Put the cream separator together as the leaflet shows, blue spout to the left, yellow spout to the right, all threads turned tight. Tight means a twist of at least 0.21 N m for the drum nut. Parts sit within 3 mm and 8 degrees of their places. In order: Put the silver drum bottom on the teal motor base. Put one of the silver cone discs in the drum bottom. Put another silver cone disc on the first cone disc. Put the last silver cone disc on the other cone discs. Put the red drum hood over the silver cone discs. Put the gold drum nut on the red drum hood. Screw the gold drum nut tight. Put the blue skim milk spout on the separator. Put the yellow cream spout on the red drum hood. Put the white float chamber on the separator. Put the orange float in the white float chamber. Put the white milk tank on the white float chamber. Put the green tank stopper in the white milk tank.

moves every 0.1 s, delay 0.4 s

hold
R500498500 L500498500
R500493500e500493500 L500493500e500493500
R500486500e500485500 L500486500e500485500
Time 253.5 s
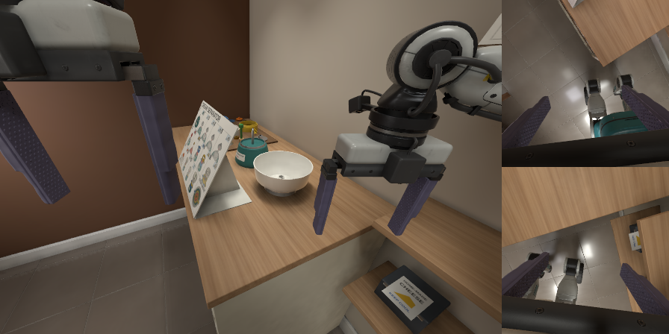C530 R548566311500600500600500498128e612520277 L459535296500600500600500498128e398484256 E501530

R500480500e500480500 L500480500e500480500
R499499501500500500500 L499501500
L500499500
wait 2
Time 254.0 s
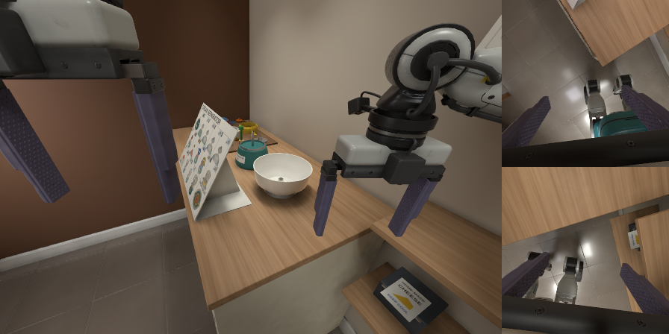C530 R548567311500600499600500498128e611520277 L459535296500600500600500498128e398484256 E501530

hold
hold
R499500501e499508504
Re499511505
Re499512505
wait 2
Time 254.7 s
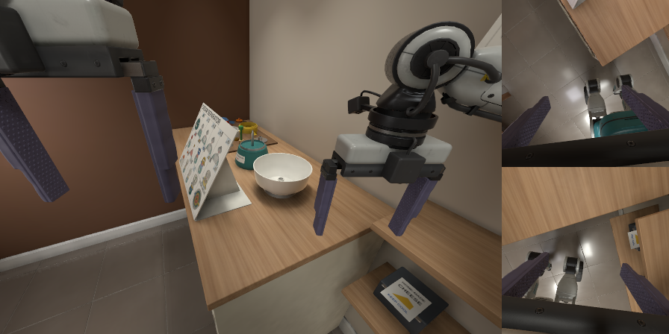C530 R548566310500600499600500498128e611520277 L459534296500600500600500498128e398484256 E501530

hold
hold
E499500
E485497
E459491
E425483
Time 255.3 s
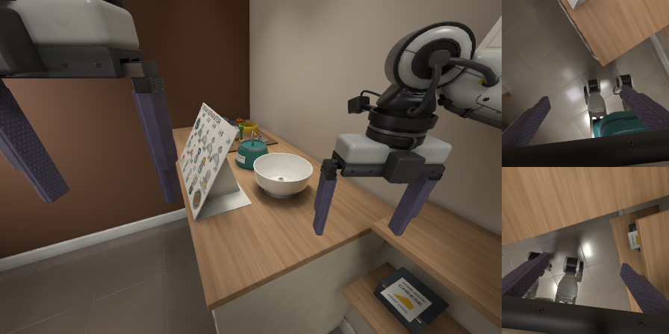C530 R548566310500600499600500498128e611524279 L459534296500600500600500498128e398484256 E501530

E394477
E372472
E363470
E368471
E387475
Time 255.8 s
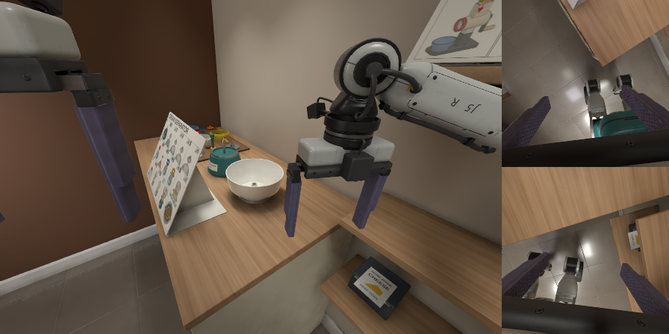C527 R530567318500600499598500519128e598525300 L447535286500600500598500519128e394485235 E489527

E417482
hold
hold
hold
hold
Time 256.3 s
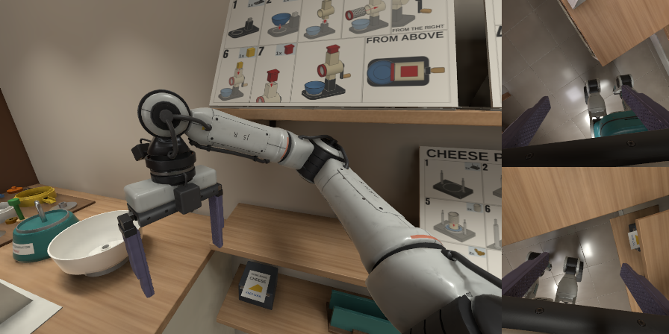C519 R466570317501600500564500577128e530528346 L423538239500600500564500577128e415488166 E449519

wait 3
B500500501
B500500505
B500500511
B500500518
B500500525
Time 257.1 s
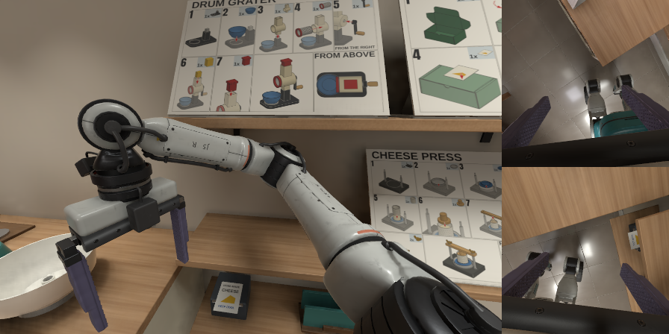C517 R457571312501600500555500584128e517529349 L422539230500600500555500584128e423488156 E443517

B500500531
L500500499 B500500538
R499500499 B500500544
B500500550
B500500555
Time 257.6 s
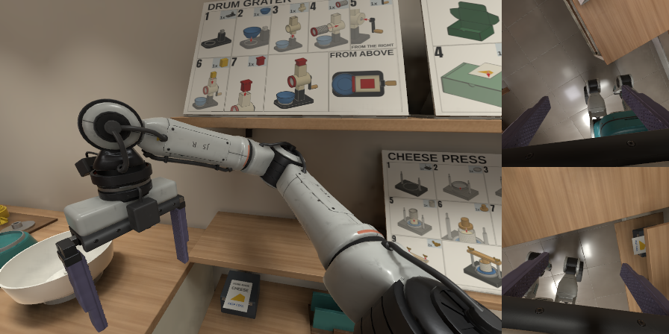C517 R457571312501600500555500584128e518529349 L422539230500600500555500584128e422488158 E443517

B500500560
B500500564
B500500568
B500500572
L500500499 B500500576
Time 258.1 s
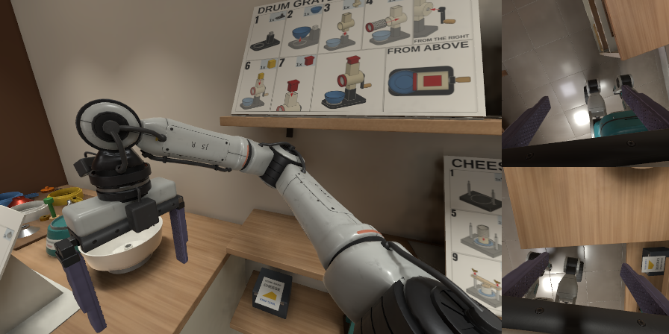C517 R456571312501600500555500584128e516528349 L422539230500600500555500584128e423488156 E443517

B500500578
B500500580
B500500582
B500500583
B500500583
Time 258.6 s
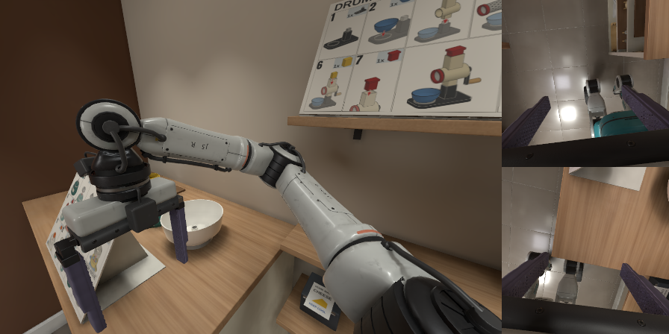C517 R456571312501600500555500584128e516528349 L422539229500600500555500584128e423488156 E443517

B500500582
B500500581
B500500580
B500500578
B500500576
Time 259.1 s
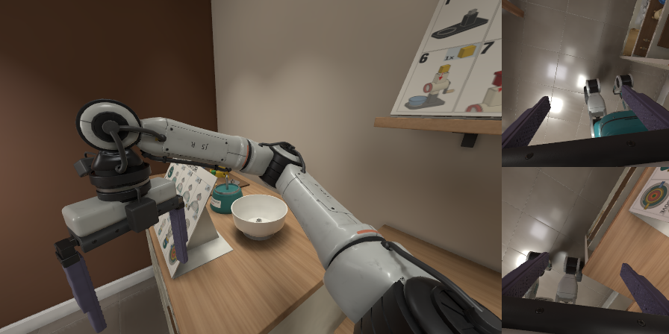C517 R456571312501600500555500584128e520528349 L422539229500600500555500584128e421488159 E443517

B500500573
B500500569
B500500564
B500500560
B500500556
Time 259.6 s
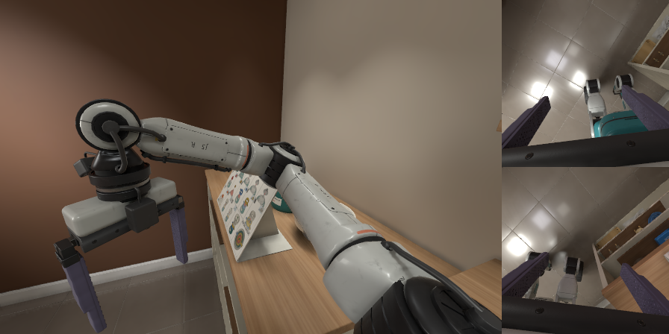C517 R456571312501600500555500584128e520528349 L422539229500600500555500584128e421488159 E443517

L500500501 B500500550
B500500544
B500500538
B500500532
B500500525
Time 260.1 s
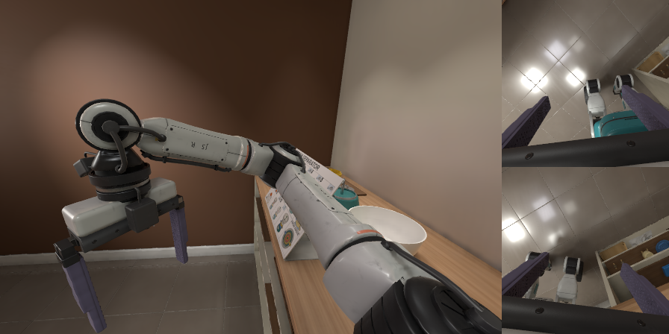C517 R456571312501600500555500584128e519528349 L422539229500600500555500584128e421488158 E443517

R501500501 B500500518
B500500512
L500500501
hold
hold
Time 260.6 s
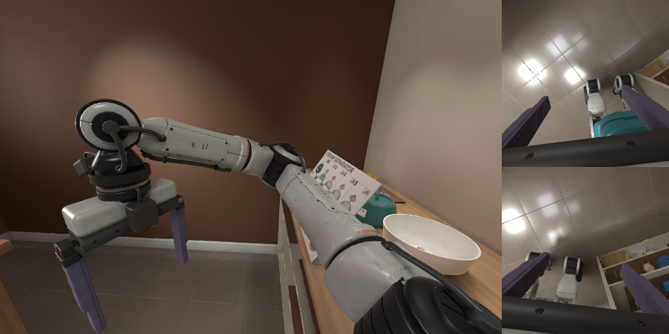C517 R456571312501600500555499584128e517528349 L422539230500600500555500584128e422488157 E443517

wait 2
R500499500 L500499500
R500494500e500494500 L500494500e500494500
R500487500e500486500 L500487500e500486500
R500480500e500480500 L500480500e500480500
R500476500e499478500 L500476500e500478500
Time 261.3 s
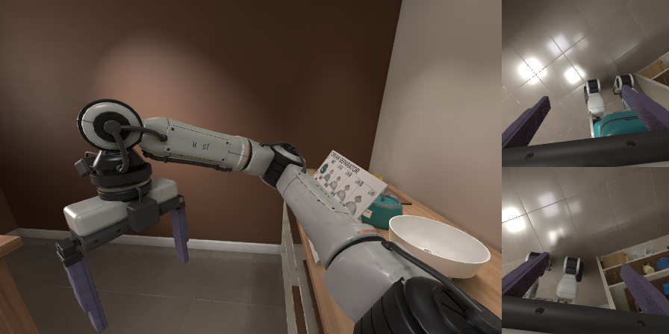C517 R457571312501600500555500584128e517529349 L422539230500600500555500584128e423488156 E443517

R500473500e499476499 L500473500e501477501
R500477500e500478499 L500476500e501479501
R500480500e500480500 L500480500e500481500
R500481500e500481500 L500481500e500481500
R500481500e500481500 L500482500e500481500
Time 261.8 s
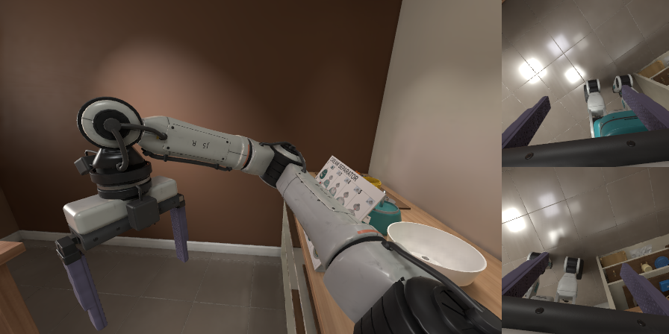C517 R457570312501600500555500584128e516528349 L422538230500600500555500584128e423488157 E443517

R500482500e500481500 L500482500e500481500
R500481500e500481500 L500481500e500481500
R500481500e500481500 L500481500e500481500
R500482500e500481500 L500482500e500481500
R500484500e500483501 L500485500e499481499
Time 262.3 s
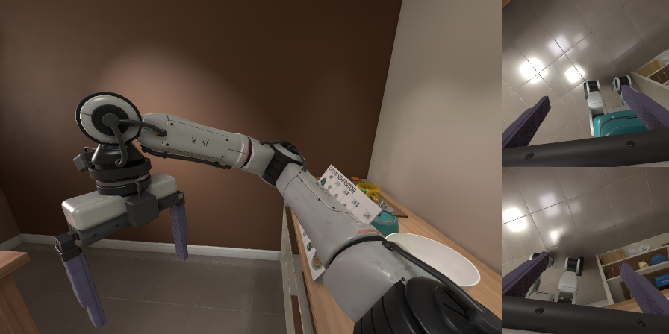C517 R457569312501600500555500584128e516528349 L422537230500600500555500584128e423488157 E443517

R500490500e501486501 L500490500e498485499
L500496500
R500500500
hold
hold
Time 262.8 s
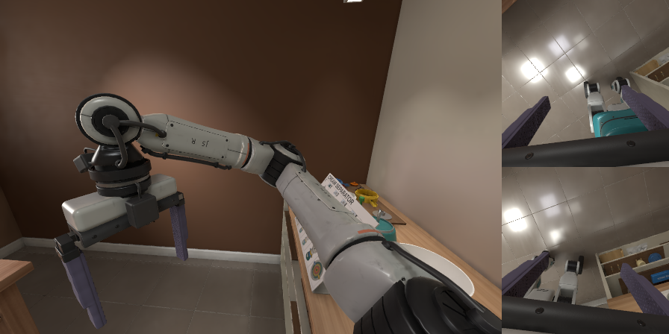C517 R457570312501600500555500584128e516528349 L422538230500600500555500584128e423488157 E443517

hold
hold
B503500498
B507500495
B511500491
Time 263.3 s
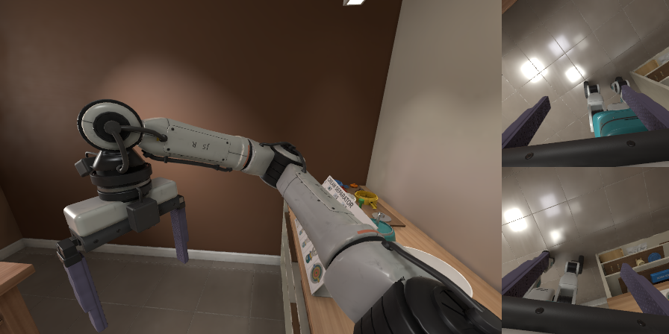C517 R457571312501600500555500584128e517528349 L422539230500600500555500584128e422488156 E443517

B515500488
B520500485
B524499482
B528499479
R500500501 B532499476
L500500501 B535499473
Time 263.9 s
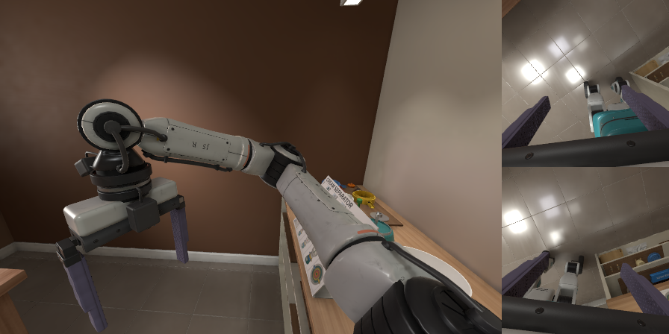C517 R457571312501600500555500584128e517528349 L422539230500600500555500584128e422488157 E443517

B539499470
B543499467
B546499465
B549498462
B552498460
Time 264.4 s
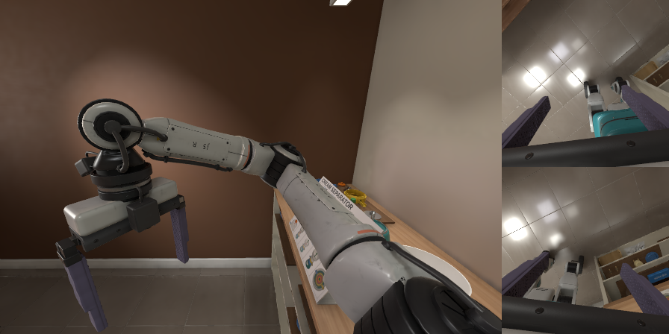C517 R457571312501600500555500584128e517528349 L422539230500600500555500584128e422488157 E443517

R501500501 B555498458
B558498455
B561497453
L500500501 B563497452
B565497450
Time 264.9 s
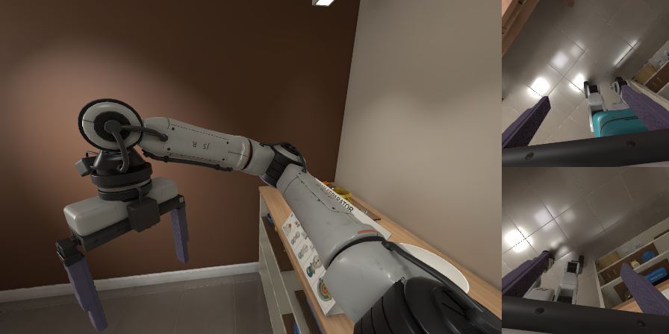C517 R457571312501600500555500584128e517528349 L422539230500600500555500584128e422488157 E443517

B567497449
B569497448
B570497446
B571496445
B573496444
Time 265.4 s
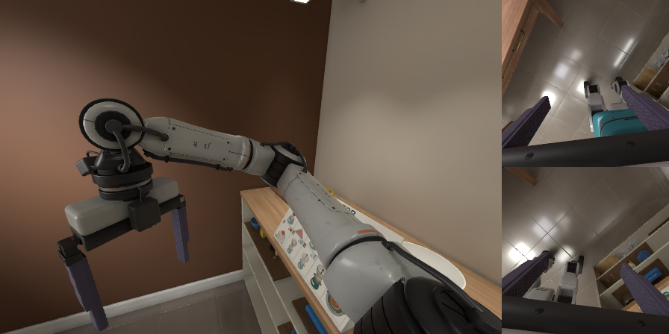C517 R457571312501600500555500584128e517528349 L422539230500600500555500584128e422488157 E443517

B574496444
B574496443
B574496443
B574496443
B573496444
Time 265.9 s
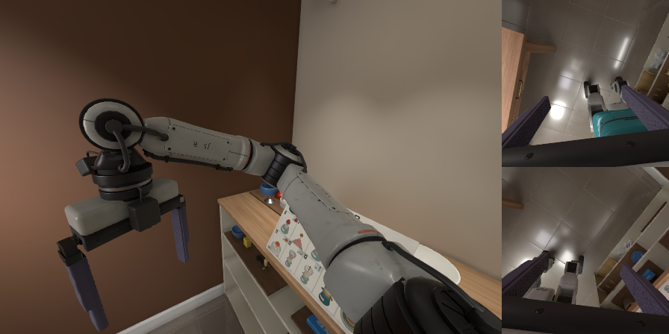C517 R457571312501600500555500584128e517528349 L422539230500600500555500584128e422488157 E443517

B573496444
B573497444
B572497445
B571497446
B569496447
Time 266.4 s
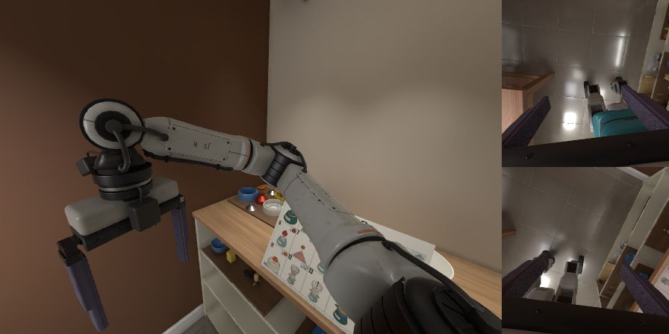C517 R457571312501600500555500584128e517528349 L422539230500600500555500584128e423488157 E443517

B567496448
B566497449
B564498451
B561498453
B559497455
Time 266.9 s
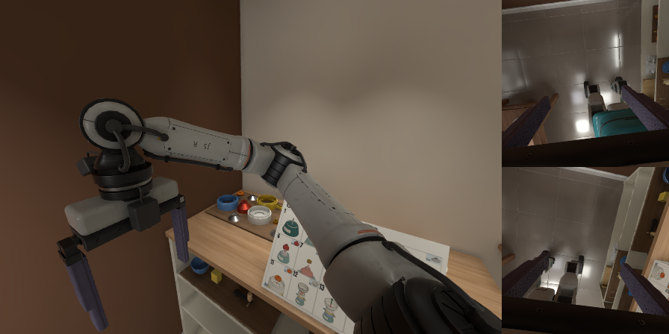C517 R457571312501600500555500584128e517528349 L422539230500600500555500584128e423488157 E443517

B557497457
B554498459
B550499461
B547499464
B543499467
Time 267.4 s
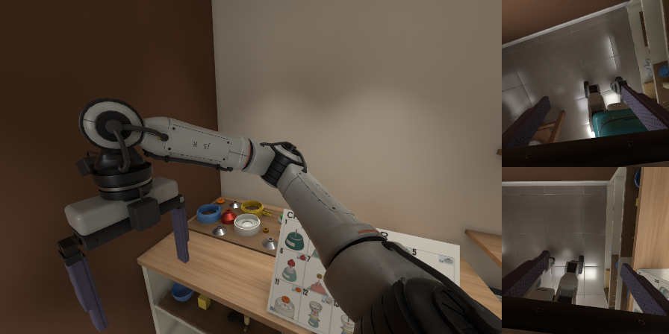C517 R457571312501600500555500584128e517528349 L422539230500600500555500584128e423488157 E443517

B540499469
R500500500 B537499472
B533499475
B529499478
B525499481
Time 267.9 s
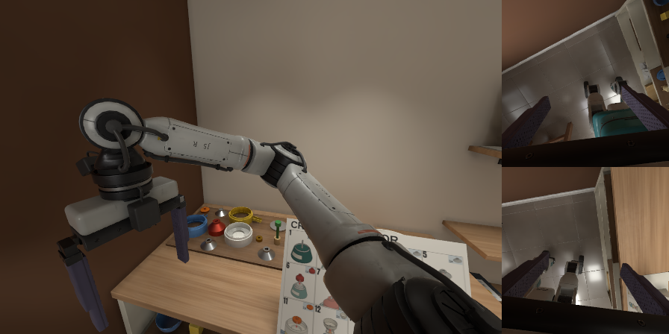C517 R457571312501600500555500584128e517528349 L422539230500600500555500584128e423488157 E443517

B521500484
R500500499 L500500499 B517500487
B513500490
B508500493
B504500497
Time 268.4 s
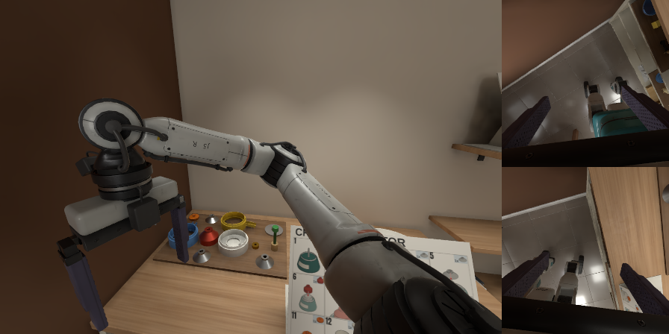C517 R457571312501600500555500584128e517528349 L422539230500600500555500584128e423488157 E443517

hold
hold
hold
hold
hold
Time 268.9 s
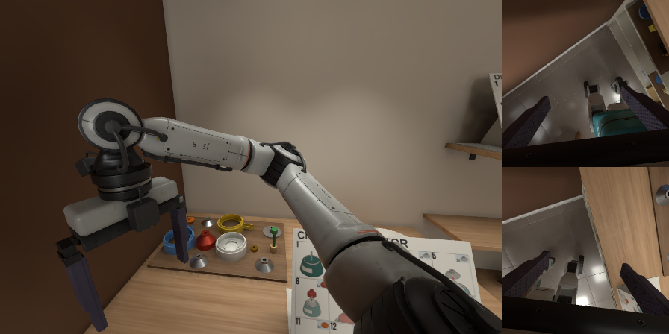C517 R457571312501600500555500584128e517528349 L422539230500600500555500584128e422488156 E443517

B500500496
B501500490
B502500484
B503500478
B503500472
B504500466
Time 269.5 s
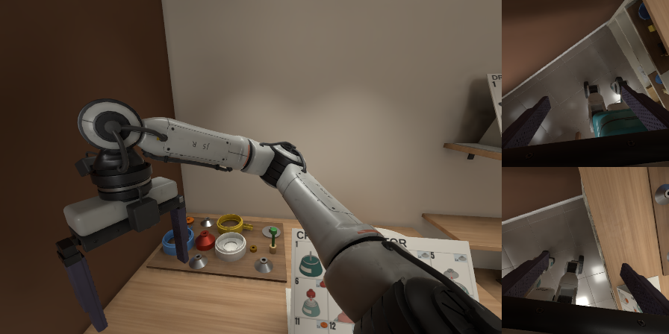C517 R457571312501600500555500584128e516528349 L422539230500600500555500584128e423488156 E443517

R501500500 B504500460
L500500501 B505500454
R501500501 B505500449
B506499444
B506499439
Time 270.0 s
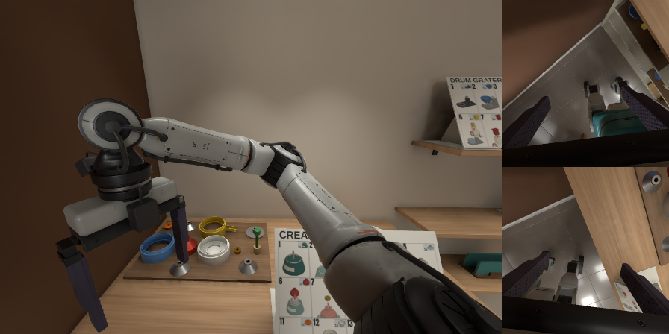C517 R457571312501600500555500584128e515528349 L422539230500600500555500584128e424488155 E443517

L500500501 B507500435
B507500432
L500500500 B508499429
B508499425
B508500422
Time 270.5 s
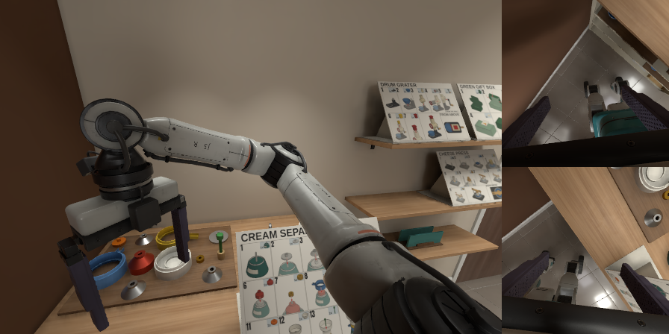C517 R457571312501600500555500584128e514528349 L422539230500600500555500584128e424488154 E443517

B508500420
B509499419
B509499418
B509499417
B509499416
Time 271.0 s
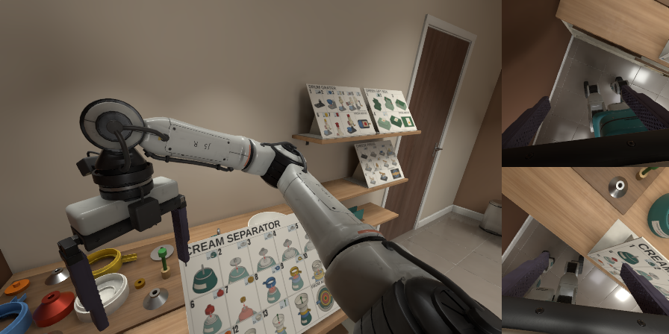C517 R457571312501600500555500584128e514528349 L422539230500600500555500584128e425488154 E443517

B509500416
B509500418
B508499419
B508499421
B508499423
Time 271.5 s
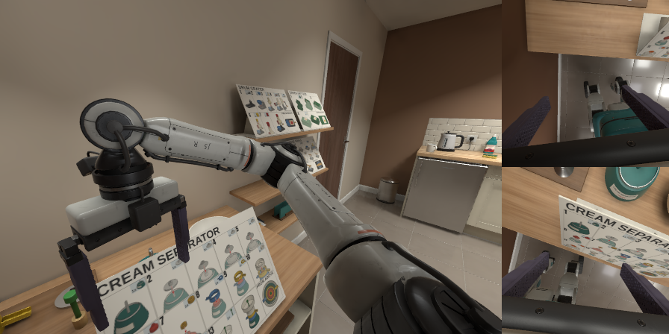C517 R457571312501600500555500584128e513528349 L422539230500600500555500584128e425488154 E443517

B508500425
B508500428
B507500432
B507499436
B506499440
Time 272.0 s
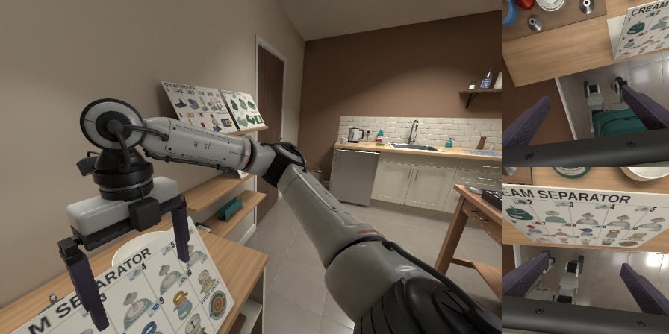C517 R457571312501600500555500584128e514528349 L422539230500600500555500584128e425488154 E443517

B506500445
B505500450
B505500456
B504500461
B504500466
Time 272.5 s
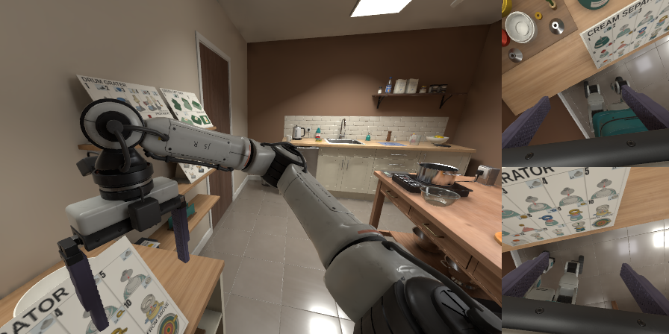C517 R457571312501600500555500584128e515528349 L422539230500600500555500584128e424488155 E443517

L500500499 B503500472
R499500499 B502500479
B502500485
L500500499 B501500491
hold
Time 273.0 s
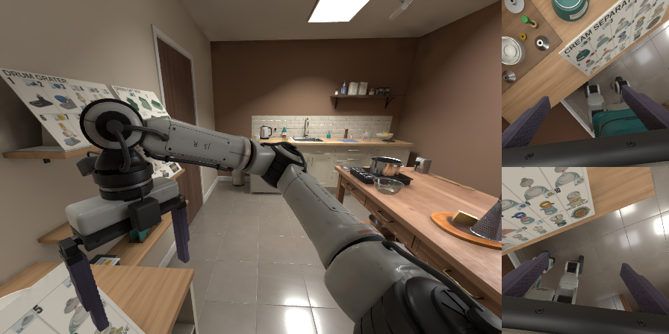C517 R457571312501600500555500584128e516528349 L422539230500600500555500584128e423488156 E443517

hold
hold
E508501
E527505
E554511
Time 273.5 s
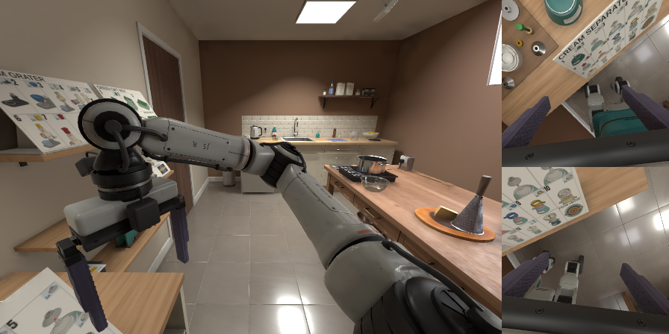C517 R457571312501600500555500584128e517528349 L422539230500600500555500584128e422488157 E443517

E584517
E612523
E635528
E651531
E661533
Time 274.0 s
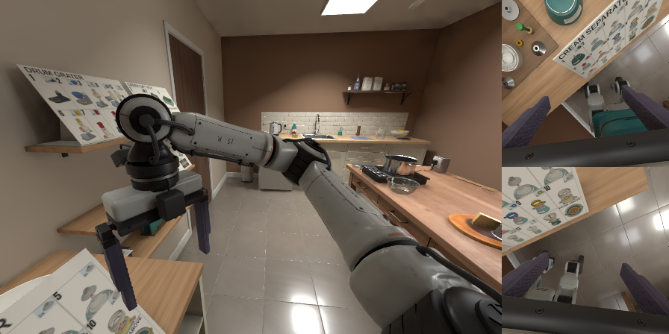C519 R469570318501600500566500575128e534528345 L423538241500600500566500575128e413488168 E451519

E664533
E659533
E647530
E629526
E604521
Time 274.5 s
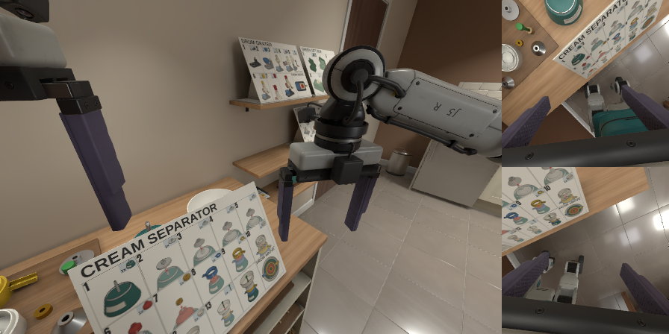C528 R540567314500600499600500508128e606524289 L454535292500600500600500508128e396484247 E495528

E575515
E543509
hold
hold
hold
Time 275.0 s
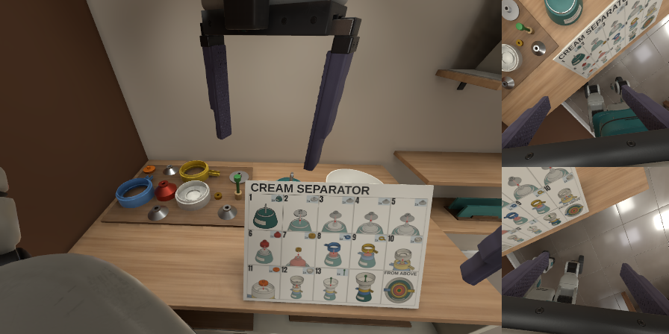C537 R587564266500600499579500439128e619521203 L508532308500600500579500439128e434481313 E537537

hold
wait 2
L500505508500499500460
L500511518501498499460
L500518530502498498460
L500523540502497498460
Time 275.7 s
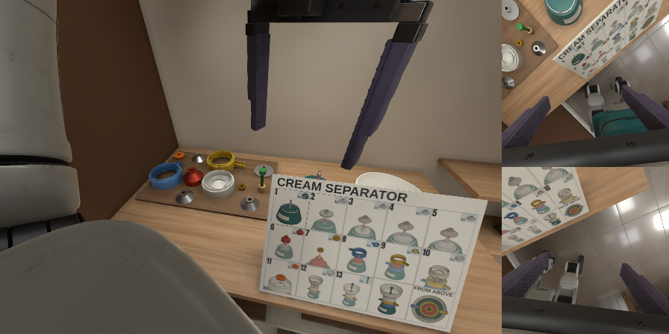C538 R590563257500600499572500431128e615521191 L516531307500600500572500431128e443481320 E543538

L500526545502496498460
L500528548503496498460e492516512
L500528548503496498480e493515511
L500528547503496498500e495516511
L500528547503496498500e496516511
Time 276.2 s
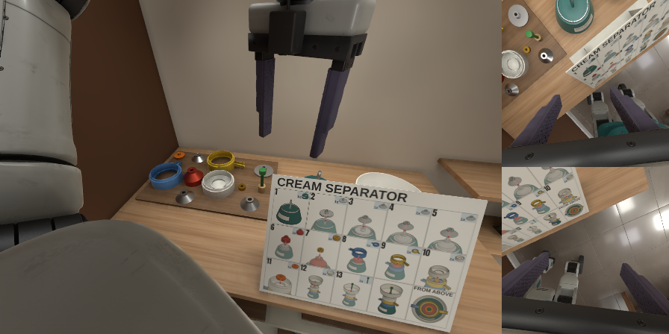C538 R590563257500600499572500431128e615521191 L516540322502600502575500434076e441486325 E543538

L500527548504496498500
L500527548504496498500e499522514
L500528548503496498500
L500528548503496498500
L500527548504496497500e503519510
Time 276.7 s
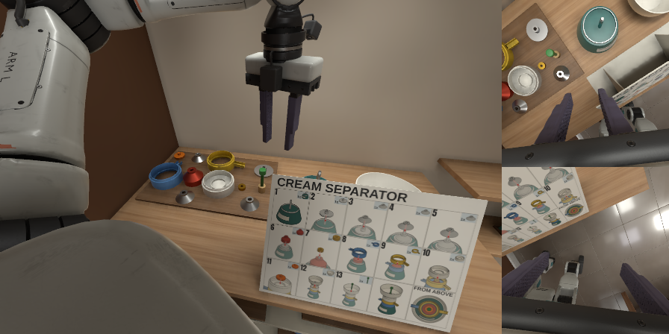C538 R590563257500600499572500431128e615521191 L516556348505600507580500440046e438496331 E543538

L500527547504496497500e506522511
L500528547504496498500
L500529547504496498500
L501530546504496498500
L501533543505495498500
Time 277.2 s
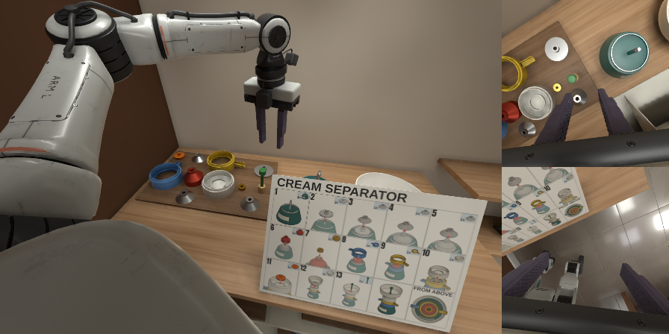C538 R590564257500600499572500431128e615521191 L516572374508599513584500446046e440507338 E543538

L501536541505495497500
L501539537504495497500e516518506
L502542532504495498500e518519505
L502544525504496498500e514520504
L502543518504497498500
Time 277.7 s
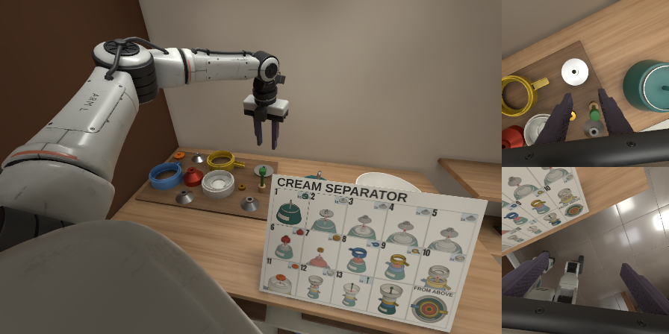C538 R590563257500600499572500431128e615521191 L515591401510597520589500454046e448519343 E543538

L502533510503498499500
L502522504502498499500
L502510501
hold
hold
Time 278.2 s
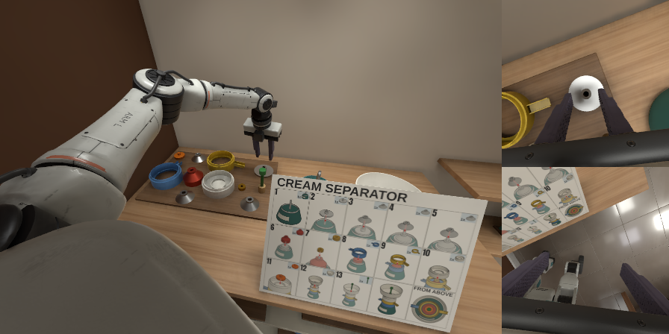C538 R590563257500600499572500431128e615521191 L515613413511596526592500460046e455528345 E543538

hold
hold
hold
L501500500
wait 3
L500504500
L500509500
L500511501
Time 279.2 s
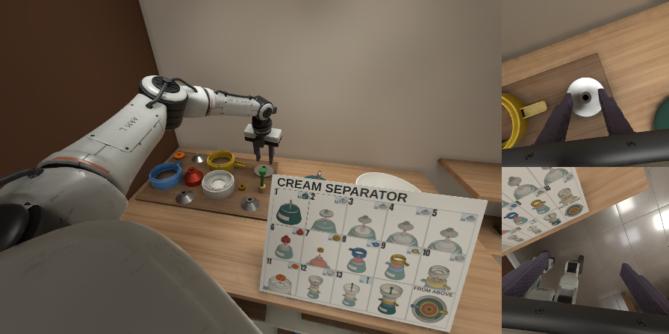C538 R590563257500600499572500431128e615521191 L516616414511596527592500461046e456531346 E543538

L499511501
L499512501
L500514501
L501513500
L500510500501500500460
